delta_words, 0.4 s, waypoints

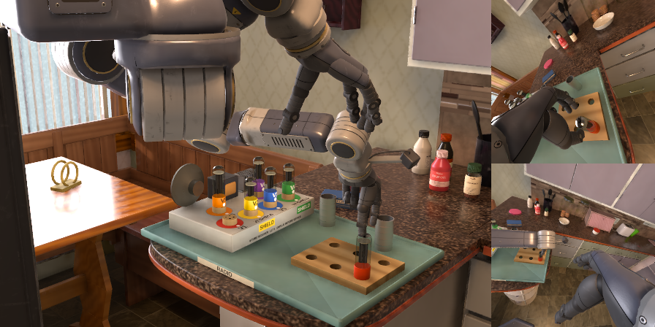R 108 190 807, -10 96 25, 91 -2 42, 96, tips 15 -12 123, 21 106 124, 4 106 125, -13 107 122, -28 104 102. L 237 462 1083, 0 100 0, -40 0 -92, 42, tips 15 -18 124, 24 -75 125, 6 -75 125, -10 -40 66, -22 -39 59. Base. Camera 603, 0 30 95, 100 0 0

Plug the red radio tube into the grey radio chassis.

R right 0t500500500 L down 26 away 1 tipleft 1 close 7t500495500i500505500m501503500r500500500l500500500 B500500500
